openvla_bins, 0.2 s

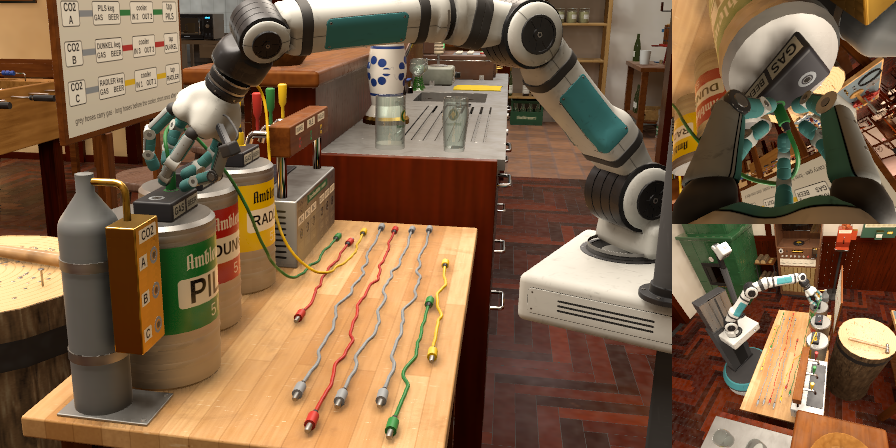R -242 -80 1164, -55 72 42, -73 -66 17, 41, tips 0 -28 147, 27 -8 146, 16 22 147, -18 24 147, -27 -9 147. Base. Camera 547, 0 -96 -27

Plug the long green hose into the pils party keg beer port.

128 128 128 135 121 130 66 128 128 128 128 128 128 128 128 128 128 127 128 128 128 128 128 128 128
